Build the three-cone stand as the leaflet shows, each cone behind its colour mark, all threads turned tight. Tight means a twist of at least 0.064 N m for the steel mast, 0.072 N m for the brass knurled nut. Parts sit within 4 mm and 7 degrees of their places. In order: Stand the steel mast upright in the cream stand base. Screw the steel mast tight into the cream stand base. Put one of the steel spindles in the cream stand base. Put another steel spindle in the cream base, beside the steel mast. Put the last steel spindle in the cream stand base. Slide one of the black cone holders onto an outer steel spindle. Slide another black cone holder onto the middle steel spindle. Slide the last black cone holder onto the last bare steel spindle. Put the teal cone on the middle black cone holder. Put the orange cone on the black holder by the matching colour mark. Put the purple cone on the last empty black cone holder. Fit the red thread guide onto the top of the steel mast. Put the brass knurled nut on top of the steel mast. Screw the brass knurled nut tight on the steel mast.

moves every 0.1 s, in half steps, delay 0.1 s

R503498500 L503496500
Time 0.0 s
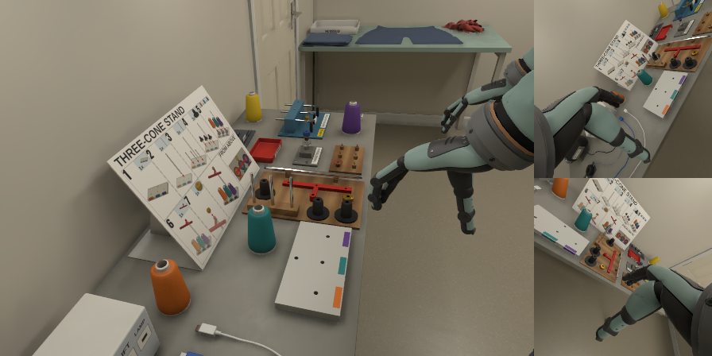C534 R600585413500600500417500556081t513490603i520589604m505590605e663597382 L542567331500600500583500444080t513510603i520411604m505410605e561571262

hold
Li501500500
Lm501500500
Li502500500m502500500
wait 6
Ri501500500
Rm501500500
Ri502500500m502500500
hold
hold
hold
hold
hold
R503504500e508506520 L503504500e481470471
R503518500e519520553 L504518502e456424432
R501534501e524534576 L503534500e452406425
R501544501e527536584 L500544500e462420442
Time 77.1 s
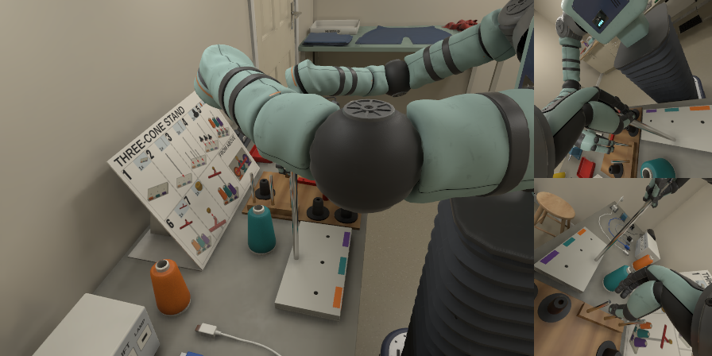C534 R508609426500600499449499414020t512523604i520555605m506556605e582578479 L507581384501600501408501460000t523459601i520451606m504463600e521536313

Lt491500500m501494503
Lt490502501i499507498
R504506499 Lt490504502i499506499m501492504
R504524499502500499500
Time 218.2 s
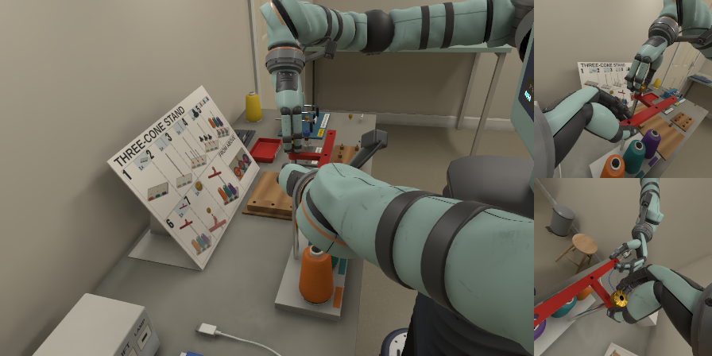C534 R508569384501600500498500400031t513518604i520561606m506561605e557543456 L515575361543557570585500448011t513476605i520452605m505451605e556528261

R504496499499410502500
R504496501501418502500
R505496503502440501500
R505498503502472501500
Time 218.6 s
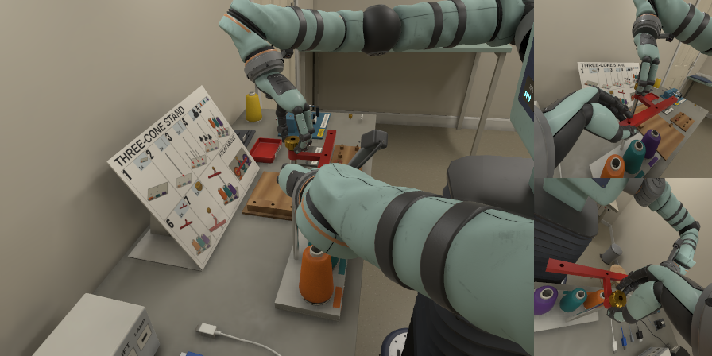C534 R508569384501600499561498421031t513518604i520562606m506561605e554537434 L515575361543557570585500448011t513476605i520452605m505451605e556528261

R505496503
hold
hold
hold
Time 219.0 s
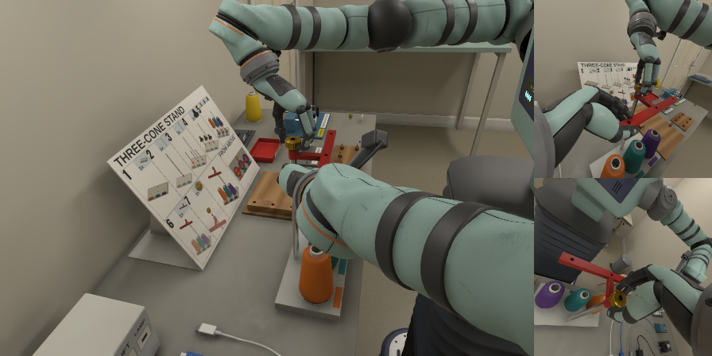C534 R507569384501600499571499429031t513518604i520562606m506561605e555534427 L515575361543557570585500448011t513476605i520452605m505451605e556528261

Rt500503500i500496500m500497500
Rt500505500i500493500m500494500
hold
Rt500504500i500493500m500494500
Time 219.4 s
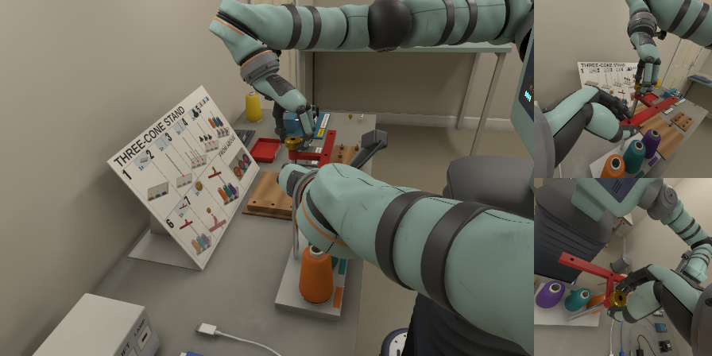C534 R507569384500600500571500429026t513520604i520558606m506559606e555534427 L515575361543557570585500448011t513476605i520452605m505451605e556528261

Rt500501500i500497499m500499499
Rt500505499i499495499m500497499
Rt501510498i499494498m500496498
Rt501512497i499493498m499495498
R505498503500504500500t501511497
R505498503500534500500t501512497i499492498m500494498
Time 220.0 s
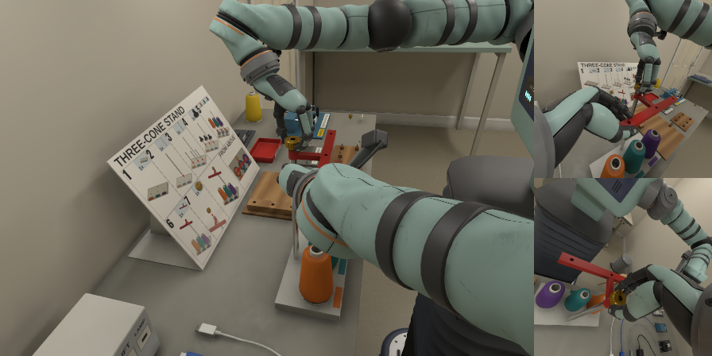C534 R507569384500600500571500429021t513522605i521556606m506556605e555534427 L515575361543557570585500448011t513476605i520452605m505451605e556528261

R505498503500566500500t501511497
R506498505498586501500i498492498
R506498505498596501500
R505498503500602500500
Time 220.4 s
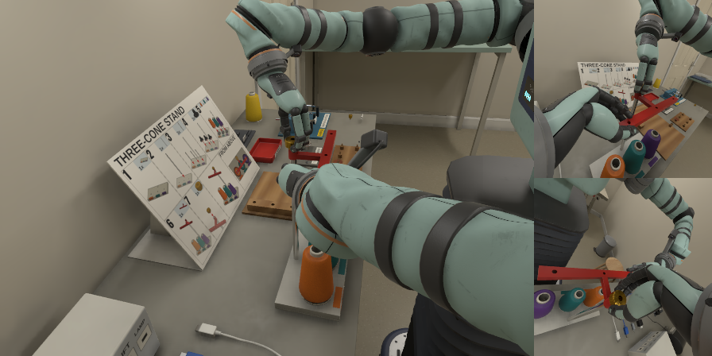C534 R508569384500600500535500406021t512522604i521555606m506555605e555541445 L515575361543557570585500448011t513476605i520452605m505451605e556528261

R505496503500604500500
R505498503498604501500
R505498503498604501500e512470538
R505498503498604501500t503512497
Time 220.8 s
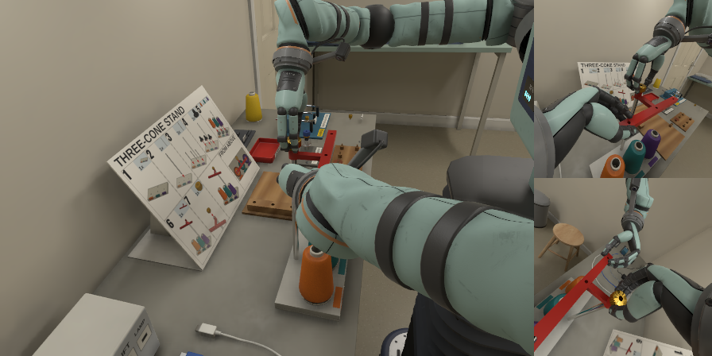C534 R508569384500600501459501409021t511522604i520555606m506555605e559540463 L515575361543557570585500448011t513476605i520452605m505451605e556528261

R504498501498604501500
R504496501500602500500
R506496500500604500500
R504498501500604500500
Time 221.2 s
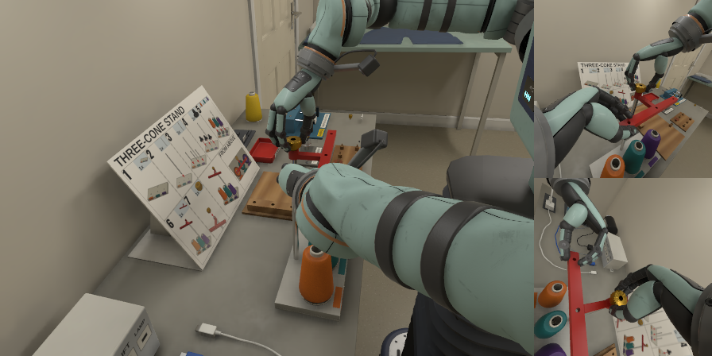C534 R508569384501600500407501464021t512522604i520556606m506556605e559529462 L515575361543557570585500448011t513476605i520452605m505451605e556528261

R504498501502604499500
R504496501502604499500
R504496499502606501500
R504498499502606501500
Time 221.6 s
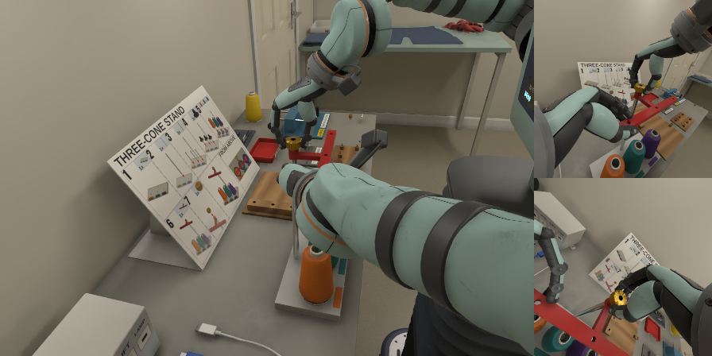C534 R508569384501600499409502540021t512522604i520556606m506556605e557514444 L515575361543557570585500448011t513476605i520452605m505451605e556528261

R504496501502604499500
R504496501502580499500e509504414
R504496499501538502500
R504496501501510502500
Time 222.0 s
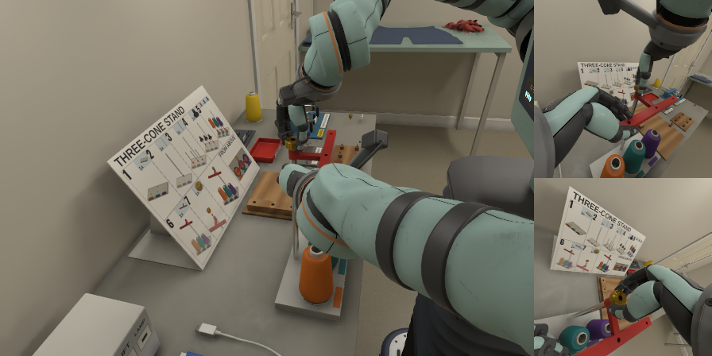C534 R508570384501600499458501591021t513522604i520556606m506556605e560508423 L515575361543557570585500448011t513476605i520452605m505451605e556528261

R504496501500502500500
hold
Lt500491498m500505497
R502496501500496500500t501506499i499496499m500497499 Lt500492498m500504497
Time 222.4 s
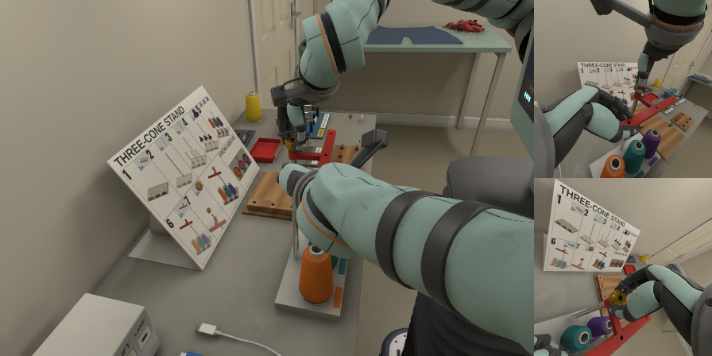C534 R508569384500600499462501593021t513522604i520556606m506556605e560509421 L515575361543557570585500448011t513476605i520452605m505451605e556528261

R504496501500492500500t500499500i500499500m500499500 Lm500504498
R504496501500482500500i500501500m500501500
R502498501500468500500t500498500i500501500m500502500
R502498501500448500500t500498500i500502500m500502500
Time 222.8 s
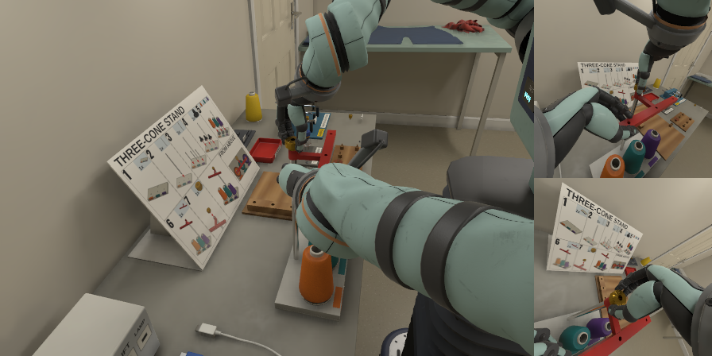C534 R508569384500600500456501590023t513521604i521557606m506556606e560509423 L515575361543557570585500448011t512476605i520452605m505451605e556528261

R502498501500424500500t500497500i500503500m500503500
R503496503498410501500t500497500i500504500m500504500e484546599
R505496503498404501500t500498500
R503498503498404501500m500501500
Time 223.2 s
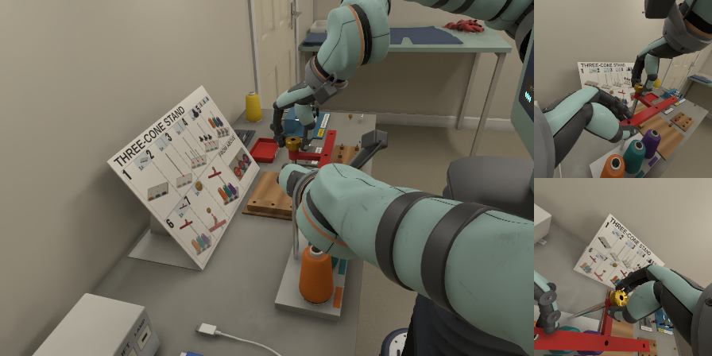C534 R508569384501600500416501554029t513519604i521560606m506560606e557514440 L515575361543557570585500448011t512476605i520452605m505451605e556528261

R503500503498402501500i499501499
R503498503500404500500i499500499
R501498502500404500500i500499499
R501498502498402501500i500499500
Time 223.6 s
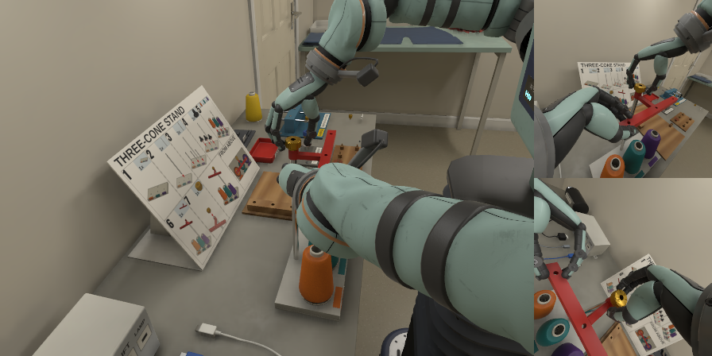C534 R508569384501600500401501484031t513518604i520562605m506561606e558528458 L515575361543557570585500448011t512476605i520452605m505451605e556528261

R501498504498402501500
R503498503498404501500
R502498501498404501500
R502498499500402500500
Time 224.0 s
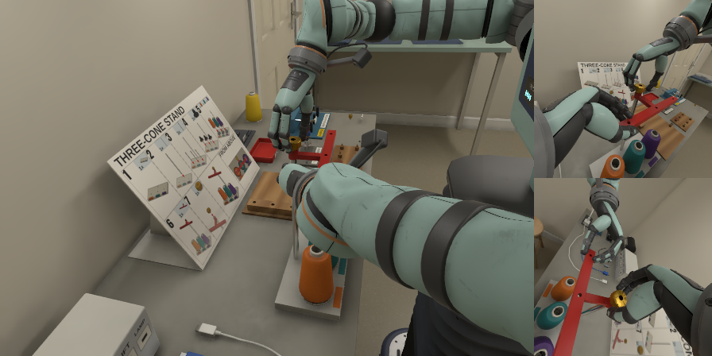C534 R508569384500600500438500422031t513518604i520561605m506561606e560540464 L515575361543557570585500448011t512476605i520452605m505451605e556528261

R502498499500402500500
R502498501500402500500
R502496501499402502500
R502496501499408502500
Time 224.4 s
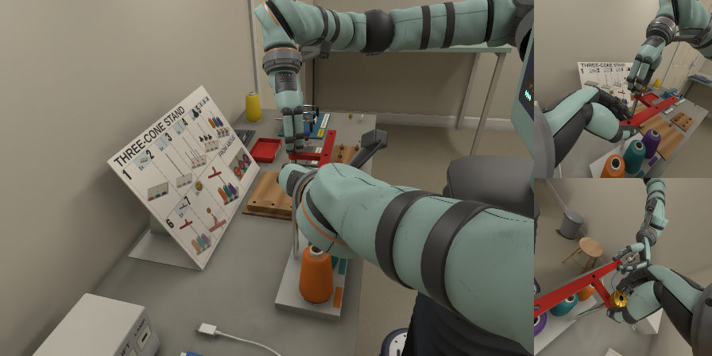C534 R508570384501600500507500400031t513518604i520561605m506561606e556543453 L515575361543557570585500448011t512476605i520452605m505451605e556528261

R504496501501416502500
R504496501502426501500
R504498501502454501500
hold
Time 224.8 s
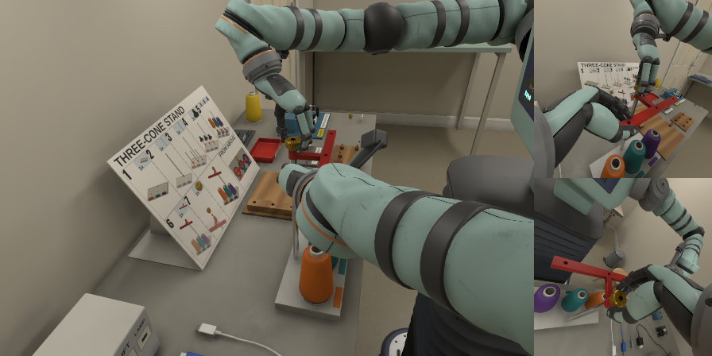C534 R507569384501600499566498425031t513518604i520561605m506561606e554535431 L515575361543557570585500448011t512476605i520452605m505451605e556527261

R506496505
hold
hold
hold
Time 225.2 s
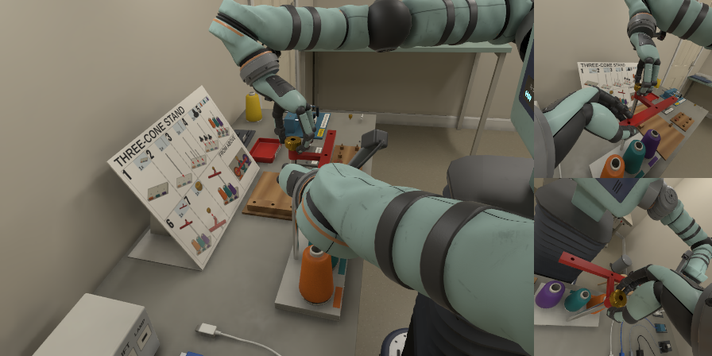C534 R507570384501600499571499429031t513518604i520561605m506561606e555534427 L515575361543557570585500448011t512476605i520452605m505451605e556527261

Rt500505500i500495500m500494500
hold
Ri500494500m500494500
Rt500499500m500499500
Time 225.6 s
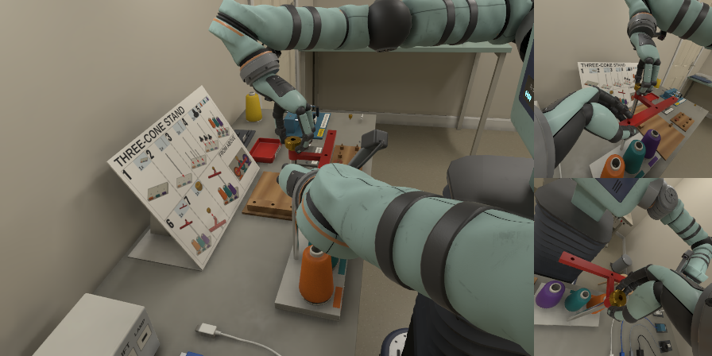C534 R507569384501600500571500429025t513520604i520558606m506558606e555534426 L515575361543557570585500448011t512476605i520452605m505451605e556527261

Rt500504499i500498499m500497498
Rt501508498i499496499m499496498
Rt501512497i499495498m499494497
hold
R505496503500518500500i499494499 L502496501
R505496503500552500500m500494499
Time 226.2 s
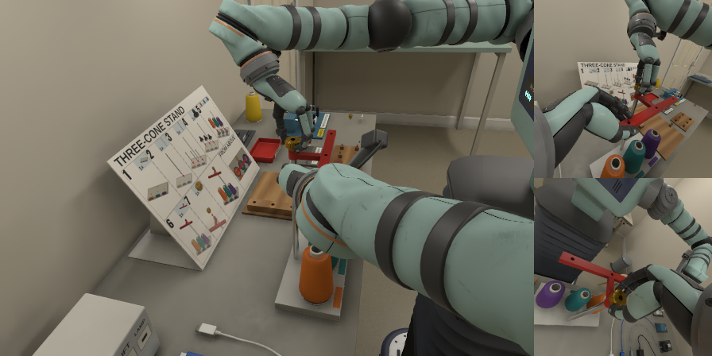C534 R507570384501600500571500429022t513522604i520557605m505556605e555534427 L515575361543557570585500448011t512476605i520452605m505451605e556528261

R506496505500576500500m500495499
R506496505498590501500
R505498503498600501500
R505498503500604500500
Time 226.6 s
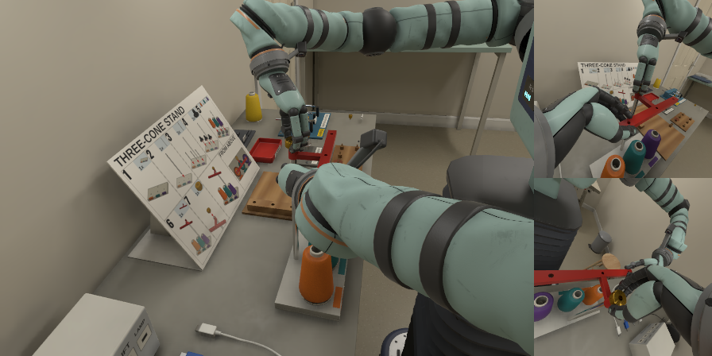C534 R508569384500600500527500404022t513522604i520556606m505556605e555541448 L515575361543557570585500448011t512476605i520453605m505451605e556527261

R505498503500604500500
R504496501498604501500e515478550
R504496501498604501500
R506498500498604501500
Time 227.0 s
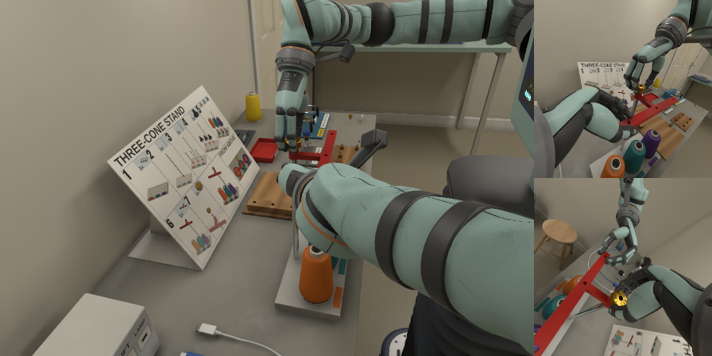C534 R508570384500600501451501413022t512522604i520556606m505556605e559540463 L515575361543557570585500448011t512476605i520453605m505451605e556528261

R506498500500604500500
R504496501500604500500
R504496501500606500500
R504496501500606500500
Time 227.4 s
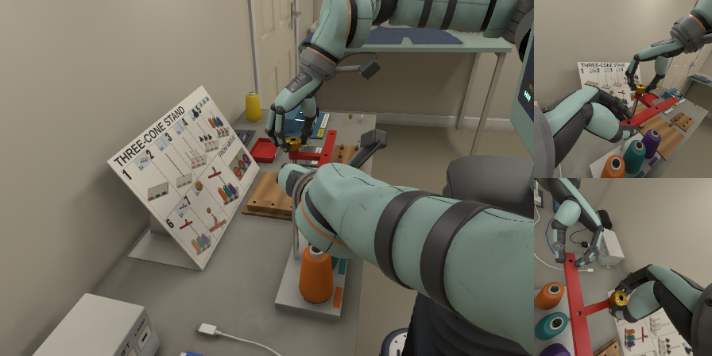C534 R508570384501600499404501473022t512522604i520556606m505557605e558527460 L515575361543557570585500448011t512476605i520453605m505451605e556528260

R504496501502604499500
R504498499502604501500
R502498499502604501500
R502496501502606499500
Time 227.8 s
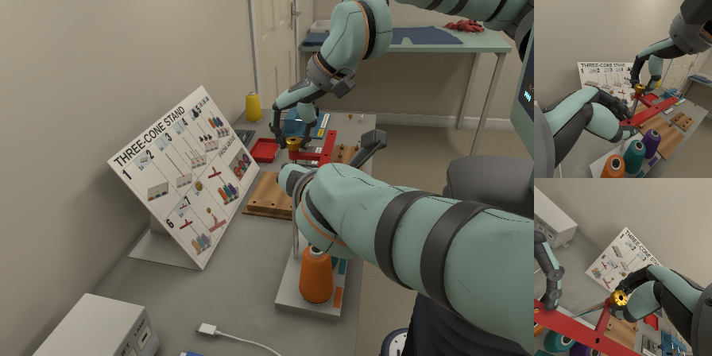C534 R508570384501600499413501549022t512522604i520557606m505556605e558512441 L515575361543557570585500448011t512476605i520453605m505451605e556528261

R502496501502598499500e512496396
R502496499502560501500
R502496501501522502500
hold
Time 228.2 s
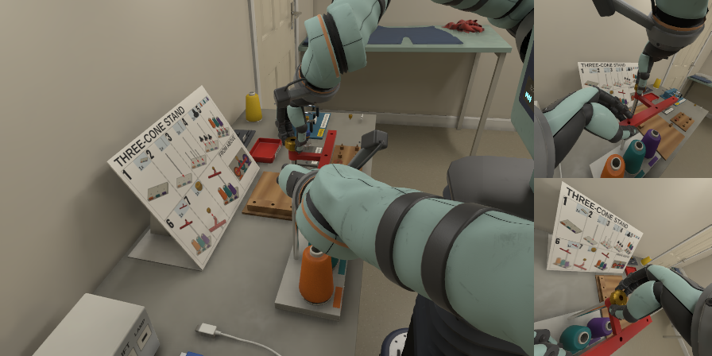C534 R508570384501600500461501592021t512523604i520557606m505556605e560509422 L515575361543557570585500448011t512476605i520452605m505451605e556528261

R504496501500500500500
R504496501500498500500t501507499i499495499m500496499
R504496501500494500500t500502500i500498500m500498500
R502496501500486500500t500499500i500501500m500501500 Lt502492498
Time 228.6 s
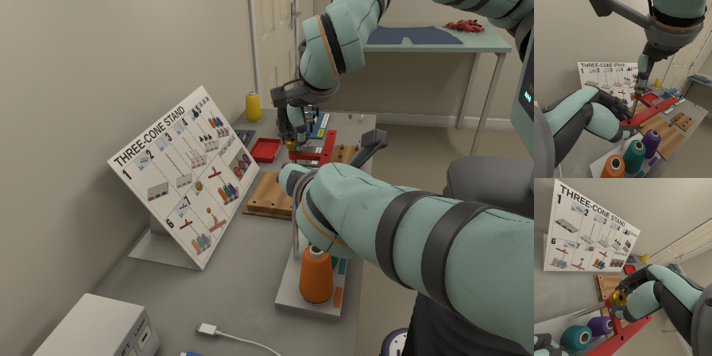C534 R508570384500600499462501593022t512522604i520557606m505556606e560509421 L515574361543557570585500448011t512476605i520452605m505451605e556528261

R502496501500474500500t500499500i500501500m500501500
R504498501500460500500t500498500i500502500m500502500
R503498503500436500500t500498500i500502500m500502500e486522571
R503498503500412500500t500497500i500503500m500503500
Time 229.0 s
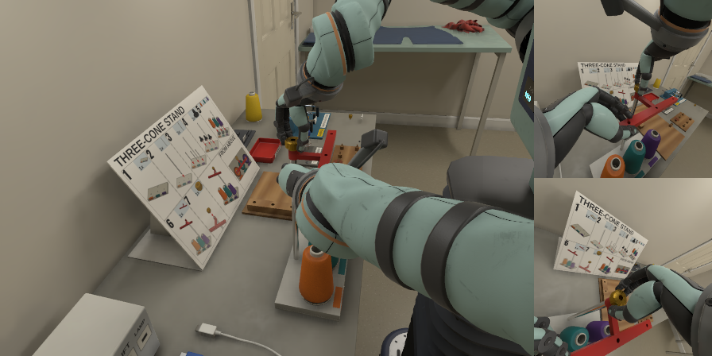C534 R508570384500600500445500583025t512521604i520559606m505558606e559509427 L515574361543557570585500448011t513476605i520452605m505451605e556528261

R503498503498402501500t500499500
R503498503498400501500t500499500i500502499m500502499
R503496503498398501500
R502498501498398501500i500500499
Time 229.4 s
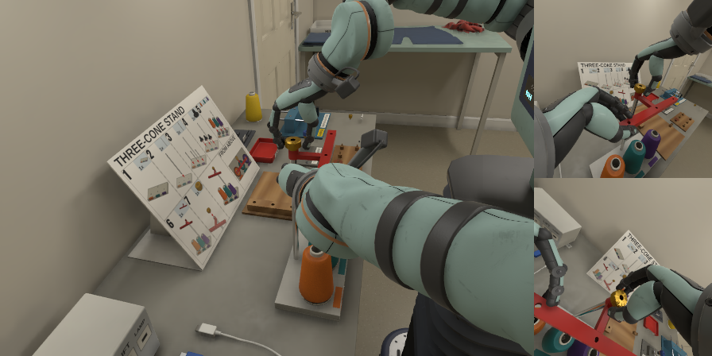C534 R508570384501600500404501527030t512519604i520561606m505561606e557519448 L515574361543557570585500448011t513476605i520452605m505451605e556527261

R502498501500400500500t501499500m501500500
R501498504500400500500
R501498504498398501500
R501498502498398501500e502558506
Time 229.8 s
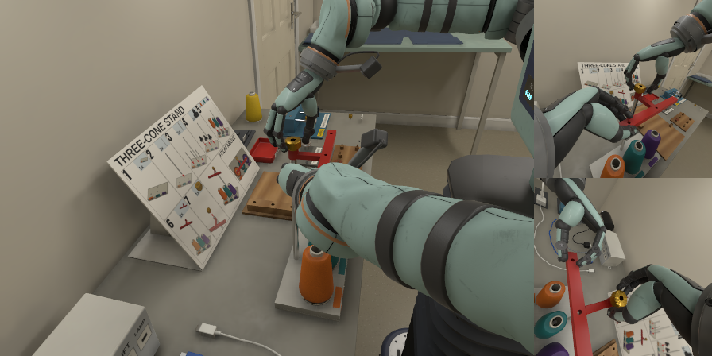C534 R508569384500600501412501452031t513518604i520561605m505561605e559533463 L515574361543557570585500448011t513476605i520452605m505451605e556527261

R502498501498400499500
R502498501499398498500
R502496499500398500500
R502498499499398502500
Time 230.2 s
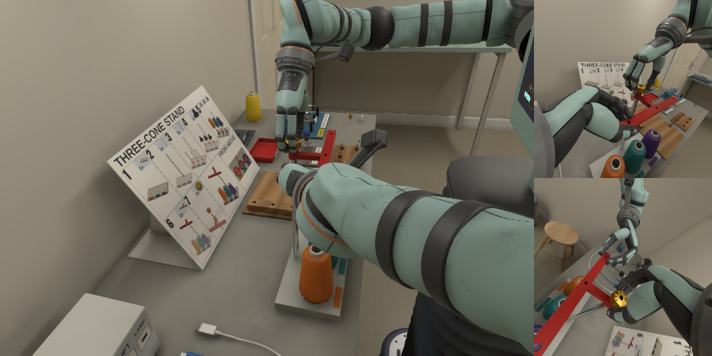C534 R508570384501600500470501405031t513518604i520561605m506561605e558543461 L515574361542557570585500448011t513476605i520452605m505451605e556528260

R502498501499398502500 Lt500492498
R504498501498406501500
R504496501500442500500
R504496501502480501500
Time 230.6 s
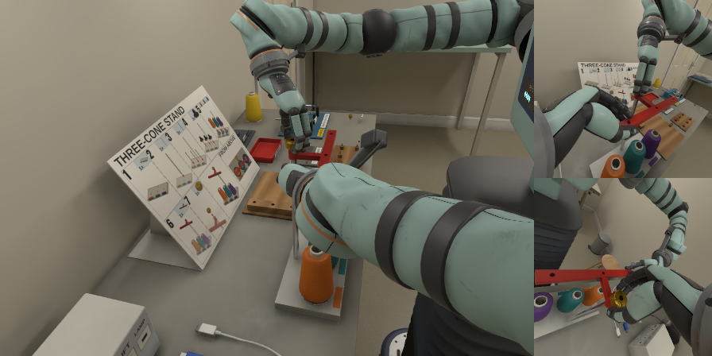C534 R508570384501600499544498410031t513518604i520561605m506561605e554540443 L515575361543557570585500448011t513476605i520452605m505451605e556528260

hold
hold
hold
hold
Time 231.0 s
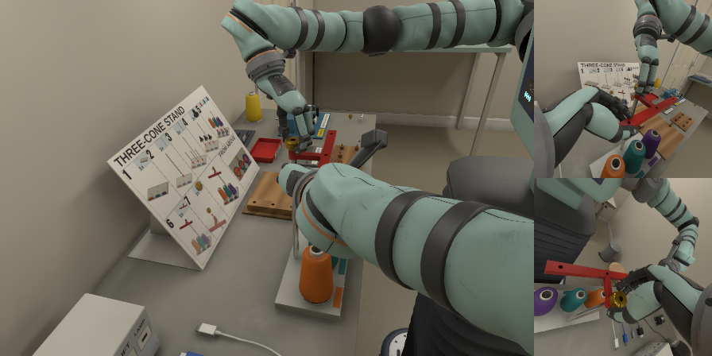C534 R508570384501600499552499414031t513518604i520561605m506561605e554539439 L515574361543557570585500448011t512476605i520452605m505451605e556528261

R500496500
hold
hold
hold
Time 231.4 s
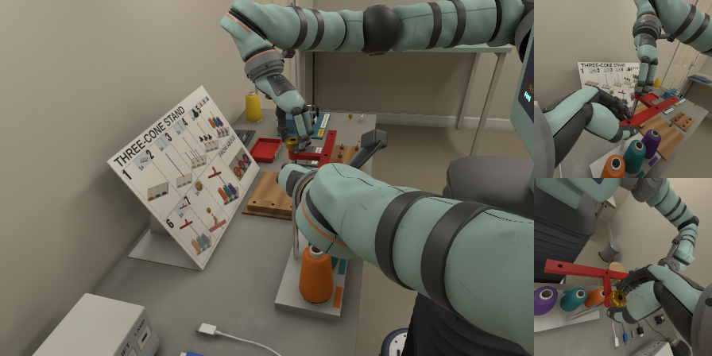C534 R507570384501600500552499414031t513518604i520561605m506561605e554538438 L515575361543557570585500448011t512476605i520452605m505451605e556528261

Rt500504500i500496500m500495500
hold
Rt500504500i500496500m500495500
Rt500504500i500496500m500495500
Rt500501500i499500500m500499500
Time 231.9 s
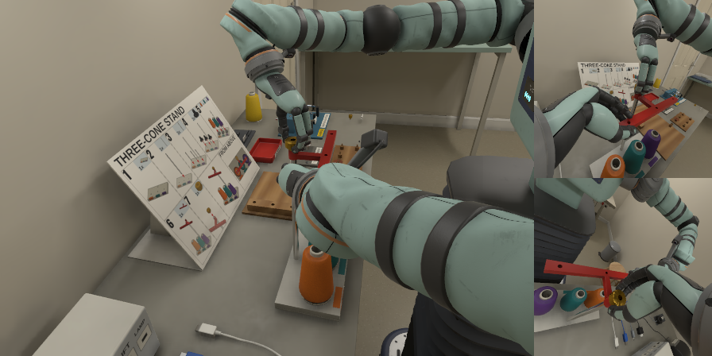C534 R507569384501600500552500414024t513521605i520557605m506557606e554538438 L515575361543557570585500448011t512476605i520452605m505451605e556528261

Rt500505499i499498500m499497499
Rt501510498i499497499m499495498
Rt501512497i500495499
R505498503500524500500t501512497i500494499m500493498
R505498503500568500500
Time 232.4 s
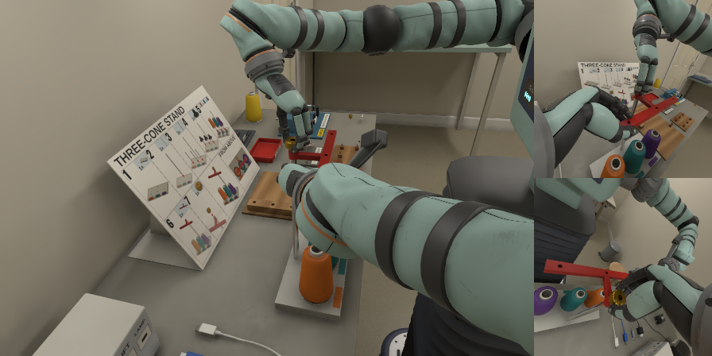C534 R507569384501600500549500413022t513522604i520557605m505556605e554538438 L515575361543557570585500448011t512476605i520452605m505451605e556528261

R504498505500598500500i499494499
R506498505500608500500
R505498503498610501500
R504498501498608501500e516480552
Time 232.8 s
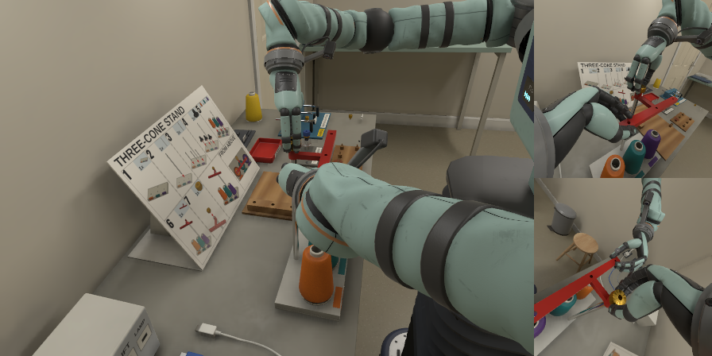C534 R507570384501600501479501402021t513523604i520557605m505556606e557543457 L515574361543557570585500448011t512476605i520452605m505451605e556528260

R504498501500608500500
R504498499500610500500
R504498499500610500500
R504496499500608500500
